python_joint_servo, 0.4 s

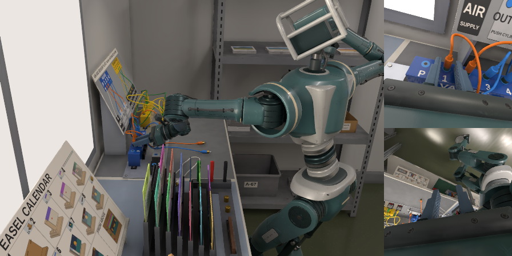R joints 75 110 -29 132 141 -107 -48, 188 -329 351, 3 28 -96, -100 3 -3, 32. L joints 88 34 -125 87 22 -86 -53, 610 348 85, 65 68 -34, 72 -69 -1, 27. Torso joints 380. Base. Camera -564 1226 807, 63 -66 -41, -71 -70 2
right.servo_j([1.309, 1.915, -0.508, 2.310, 2.468, -1.867, -0.834])
right.gripper.move(0.032)
left.servo_j([1.534, 0.594, -2.183, 1.521, 0.381, -1.501, -0.933])
left.gripper.move(0.027)
torso.move(0.380)
base.move(0.000, 0.000, 0.000)

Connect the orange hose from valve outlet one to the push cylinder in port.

right.servo_j([1.310, 1.917, -0.511, 2.311, 2.467, -1.865, -0.835])
left.servo_j([1.545, 0.591, -2.171, 1.614, 0.389, -1.593, -0.915])
